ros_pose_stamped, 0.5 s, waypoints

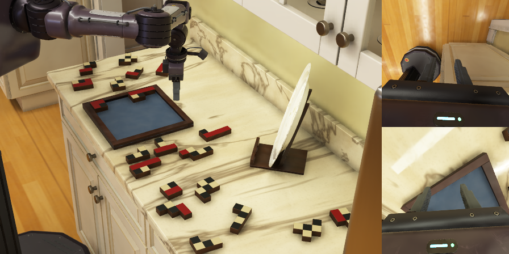R 440 -393 79, 0 1 -100, -83 -56 0, 59. L 500 308 78, 0 0 -100, 86 -50 0, 37. Base. Camera -963 -1425 1096, 68 47 -55, 57 -82 0
right_pose: {position: {x: 0.4397, y: -0.3931, z: 0.0789}, orientation: {x: -0.882, y: 0.470, z: 0.002, w: 0.002}}
right_gripper: {position: 0.0593}
left_pose: {position: {x: 0.5004, y: 0.3082, z: 0.0784}, orientation: {x: 0.867, y: 0.498, z: -0.001, w: 0.002}}
left_gripper: {position: 0.0373}
base: {forward: 0.0000, left: 0.0000, turn_left: 0.000}

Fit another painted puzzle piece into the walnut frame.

right_pose: {position: {x: 0.4539, y: -0.4808, z: 0.0790}, orientation: {x: -0.805, y: 0.594, z: -0.002, w: 0.001}}
left_pose: {position: {x: 0.5004, y: 0.3080, z: 0.0784}, orientation: {x: 0.867, y: 0.498, z: -0.002, w: 0.002}}
